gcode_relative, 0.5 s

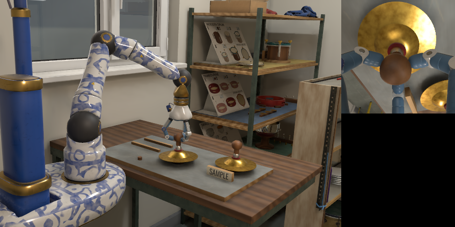R 464 -86 971, 0 0 -100, 67 -74 0, 35, tips 0 -30 133, 21 12 132, -19 11 132. Base. Camera -712 -1019 1433, 75 62 -23, 65 -76 3

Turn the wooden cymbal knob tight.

G91 G1 X-3.2 Y-0.2 Z-0.4 A-0.4 B-0.3 C-62.1 S19.7
